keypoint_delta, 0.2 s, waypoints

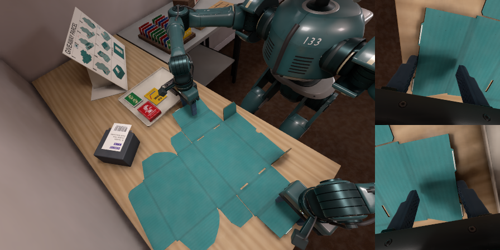R -61 575 468, 4 100 -6, -58 7 81, 60. L 224 576 72, -4 100 6, -58 -7 81, 61. Base. Camera 617, -10 83 55, 99 12 0

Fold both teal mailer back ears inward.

R506486493499499500504501492 L493485508501499500495501507 B500500500
